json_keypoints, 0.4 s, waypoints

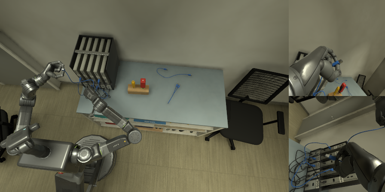R 500 -149 273, 62 15 -77, 27 88 39, 0, tips 16 38 106, 19 52 108, 7 45 63, -10 43 56, -22 41 51. L 515 -80 554, 15 -97 -17, -93 -8 -37, 1, tips 18 -34 107, 20 -56 106, 6 -46 63, -10 -43 55, -22 -42 51. Base. Camera 97 -587 1354, 35 3 -93, 11 -99 1
{"right": {"points": [425.6, -166.7, 365.1, 497.3, -157.6, 268.8, 502.6, -140.0, 276.5], "thumb": [16.4, 37.7, 106.2], "index": [19.1, 52.0, 107.7], "middle": [6.8, 45.0, 63.3], "ring": [-10.4, 43.3, 56.3], "little": [-22.4, 41.4, 51.1]}, "left": {"points": [497.4, 36.7, 575.1, 505.4, -81.0, 550.4, 525.2, -79.3, 558.3], "thumb": [18.1, -34.3, 107.0], "index": [20.0, -55.8, 106.4], "middle": [6.3, -45.6, 62.9], "ring": [-9.9, -43.3, 55.5], "little": [-21.7, -41.6, 50.6]}, "base": [0.0, 0.0, 0.000]}

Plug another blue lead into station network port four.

{"right": {"points": [425.3, -107.9, 377.2, 526.3, -96.0, 312.7, 524.3, -76.4, 316.2], "thumb": [19.4, 49.6, 99.3], "index": [22.0, 41.2, 100.1], "middle": [6.8, 45.0, 63.9], "ring": [-10.6, 43.0, 56.5], "little": [-21.7, 41.3, 51.7]}, "left": {"points": [536.6, 46.9, 678.4, 505.2, -69.2, 672.6, 523.7, -72.8, 679.5], "thumb": [19.2, -45.6, 101.5], "index": [21.6, -45.3, 98.9], "middle": [6.3, -45.6, 63.0], "ring": [-10.2, -42.7, 55.9], "little": [-21.1, -40.8, 51.4]}, "base": [0.1, 0.0, 0.000]}
